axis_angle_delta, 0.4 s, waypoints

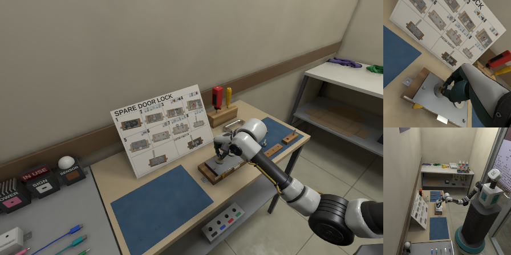R 588 -268 876, 4 0 -100, 97 -24 4, 0, tips 16 38 124, 17 56 126, 7 45 63, -10 43 56, -22 42 51. Base. Camera 320 224 1452, 52 -60 -61, -77 -64 -3

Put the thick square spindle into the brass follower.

position: 0.0 0.0 -0.2; rotation: -0.15 0.97 -0.19 0.1; gripper: 0.8; thumb: -0.1 -1.0 -0.1; index: -0.1 0.9 -0.1; middle: 0.0 0.0 0.2; ring: 0.0 -0.1 0.2; little: 0.0 -0.1 0.1
